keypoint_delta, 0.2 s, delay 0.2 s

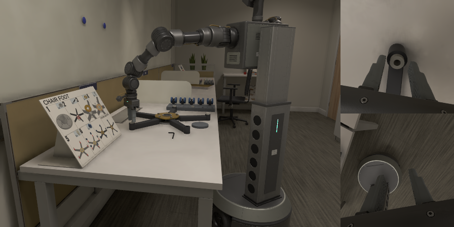R 609 95 2082, 0 100 1, 84 0 54, 38. L -223 365 1364, 0 100 1, -57 -1 82, 38. Base. Camera 429, 0 24 97, 100 0 0

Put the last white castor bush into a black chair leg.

R500500500 L539480562499500498502500501 B500500500
